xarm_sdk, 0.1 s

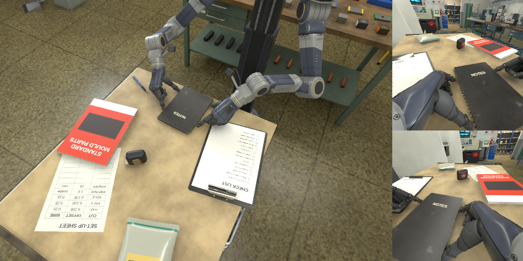R 552 -177 10, 2 61 -79, 100 -3 0, 73, tips 16 -13 123, 15 106 124, 6 44 75, -10 40 67, -21 39 59. L 558 -1 10, -3 -62 -79, -100 4 0, 73, tips 16 13 123, 16 -106 124, 6 -44 75, -10 -40 67, -21 -39 59. Camera 1102 230 778, -50 -25 -83, -48 88 2
right.set_servo_cartesian([552.2, -177.1, 10.0, -180.0, -37.8, 88.2])
right.set_gripper_position(644)
right.move_thumb(15.6, -12.9, 122.8)
right.move_index(15.2, 105.7, 123.7)
right.move_middle(5.9, 44.0, 74.7)
right.move_ring(-10.1, 39.8, 66.9)
right.move_little(-21.1, 38.7, 59.4)
left.set_servo_cartesian([557.7, -0.5, 9.9, 179.8, -38.0, -92.1])
left.set_gripper_position(645)
left.move_thumb(15.5, 13.0, 122.8)
left.move_index(15.7, -105.9, 123.7)
left.move_middle(5.9, -43.9, 74.6)
left.move_ring(-10.2, -40.3, 66.6)
left.move_little(-21.1, -38.8, 59.4)

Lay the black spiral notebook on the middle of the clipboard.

right.set_servo_cartesian([551.6, -164.8, 9.5, -180.0, -37.8, 88.3])
right.set_gripper_position(636)
right.move_thumb(14.4, -11.4, 123.1)
right.move_index(15.3, 105.2, 123.6)
right.move_middle(5.9, 44.0, 74.6)
right.move_ring(-10.2, 39.5, 67.2)
right.move_little(-21.6, 38.5, 59.9)
left.set_servo_cartesian([556.6, -11.9, 9.7, 179.9, -38.0, -92.1])
left.set_gripper_position(638)
left.move_thumb(14.7, 11.8, 122.9)
left.move_index(15.6, -105.8, 123.9)
left.move_middle(5.9, -43.9, 74.5)
left.move_ring(-10.2, -40.5, 66.0)
left.move_little(-21.6, -38.5, 59.9)
